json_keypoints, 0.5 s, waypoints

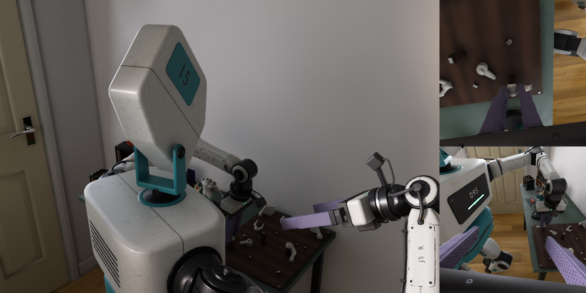R 337 -160 1071, -28 83 -48, 96 22 -18, 128. L 400 209 784, -7 19 -98, -95 -31 0, 21. Camera -231 -671 1533, 52 77 -37, 83 -56 -1
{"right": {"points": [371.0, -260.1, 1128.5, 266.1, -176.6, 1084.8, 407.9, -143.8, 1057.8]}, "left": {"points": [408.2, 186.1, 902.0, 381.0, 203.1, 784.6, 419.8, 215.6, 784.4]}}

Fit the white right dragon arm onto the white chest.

{"right": {"points": [369.0, -261.3, 1128.9, 264.3, -177.7, 1085.1, 406.1, -144.9, 1058.5]}, "left": {"points": [409.0, 183.9, 921.2, 393.4, 204.4, 803.6, 412.4, 210.6, 803.8]}}
